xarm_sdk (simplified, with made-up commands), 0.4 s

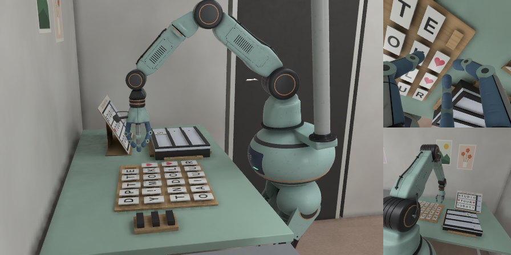R 519 -64 102, 0 2 -100, -6 -100 -2, 42, tips 0 -49 146, 17 9 147, -17 9 146. Base. Camera 612 1329 541, -20 -94 -26, -98 21 0
arm.set_servo_cartesian([518.6, -64.1, 102.4, -178.6, -0.1, -3.5])
arm.set_gripper_position(252)
arm.move_thumb(0.0, -49.2, 146.4)
arm.move_index(16.6, 9.3, 147.0)
arm.move_middle(-16.6, 9.1, 146.3)
base.move(0.0, 0.0, 0.0)

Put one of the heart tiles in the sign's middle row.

arm.set_servo_cartesian([550.5, 19.5, 87.4, -179.7, -0.3, -4.1])
arm.set_gripper_position(250)
arm.move_thumb(0.0, -49.0, 146.4)
arm.move_index(16.6, 9.1, 147.0)
arm.move_middle(-16.5, 9.0, 146.3)
base.move(-0.1, 0.2, 0.0)
